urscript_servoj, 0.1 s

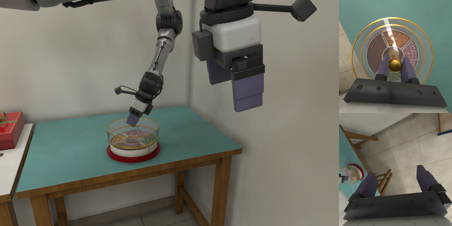R joints 50 21 -61 83 -121 82 -2, 558 -62 1220, 5 26 -96, 79 -60 -12, 94. L joints -18 40 -59 98 36 -55 80, 6 188 932, -37 -25 -90, -56 83 0, 29. Torso joints 737. Base. Camera 736 -409 1317, -62 70 -35, 74 67 1
servoj([0.8648, 0.3659, -1.0588, 1.4565, -2.1155, 1.4367, -0.0271]) # right
rq_move(0) # right
servoj([-0.3116, 0.6978, -1.0325, 1.7077, 0.6231, -0.9601, 1.4003]) # left
rq_move(176) # left
set_torso([0.737])
set_base([0.000, 0.000, 0.0000])

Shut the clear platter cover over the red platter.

servoj([-0.3081, 0.6897, -1.0341, 1.6879, 0.6257, -0.9513, 1.3909]) # left
rq_move(186) # left
set_base([0.000, 0.000, 0.0003])
